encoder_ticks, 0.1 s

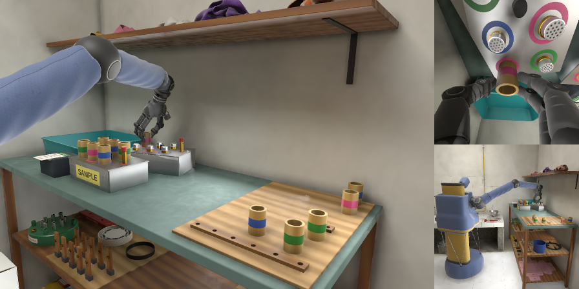R joints -41 132 -9 45 -3 68 19, 854 -944 138, 43 19 -88, -40 92 1, 36, tips 0 -30 176, 15 29 178, -15 28 178. Torso joints 390. Base. Camera -522 -526 372, 85 -49 -19, -50 -87 2
1587,3550,1944,2562,2010,2825,2260,36,0,-30,176,15,29,178,-15,28,178,390,0,0,2048

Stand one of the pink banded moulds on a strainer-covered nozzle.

1589,3552,1943,2558,2009,2831,2260,40,0,-32,176,15,30,178,-15,30,178,390,0,0,2048
